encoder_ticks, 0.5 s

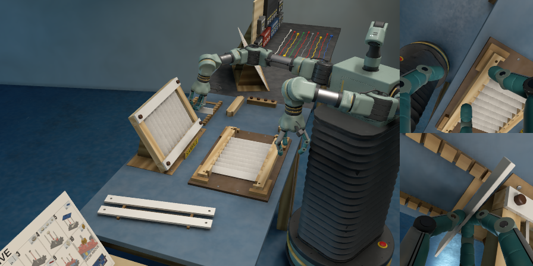R joints 103 76 -100 76 -127 100 119, 477 -632 908, 16 -15 -98, 86 51 6, 0, tips 0 -10 147, 6 5 145, -5 5 146. L joints 108 9 -91 60 -119 123 7, 586 42 1031, 0 0 -100, 100 -4 0, 68, tips 0 42 147, 37 -21 146, -36 -21 146. Torso joints 281. Base. Camera 1714 896 1886, -55 -67 -50, -77 64 0
3218,2910,906,2914,598,3189,3406,0,0,-10,147,6,5,145,-5,5,146,3272,2147,1008,2726,699,3451,2127,68,0,42,147,37,-21,146,-36,-21,146,281,0,0,2048

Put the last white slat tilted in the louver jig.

3277,3044,903,3144,517,3295,3215,17,0,12,133,-13,-12,129,15,-13,128,3272,2146,1008,2726,699,3451,2127,68,0,41,147,37,-21,146,-36,-21,146,281,0,0,2048
